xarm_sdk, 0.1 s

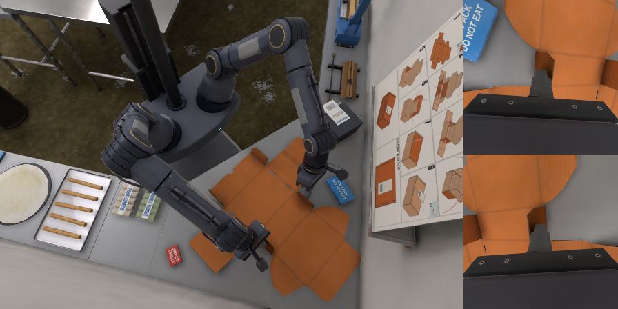R 636 -138 60, 29 31 -91, 5 -95 -31, 0. L 622 92 60, 33 -26 -91, 6 -95 29, 0. Base. Camera 649 -256 948, -32 26 -91, 66 75 -2
right.set_servo_cartesian([635.7, -138.2, 59.7, -161.4, -16.9, -2.6])
right.set_gripper_position(0)
left.set_servo_cartesian([621.8, 91.5, 59.7, 162.1, -17.2, 8.9])
left.set_gripper_position(0)
base.move(0.0, 0.0, 0.0)

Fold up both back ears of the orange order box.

right.set_servo_cartesian([633.9, -112.4, 51.0, -161.1, -17.0, -2.6])
left.set_servo_cartesian([623.1, 66.6, 50.1, 161.2, -17.2, 9.0])
left.set_gripper_position(1)
base.move(0.1, -0.1, 0.0)
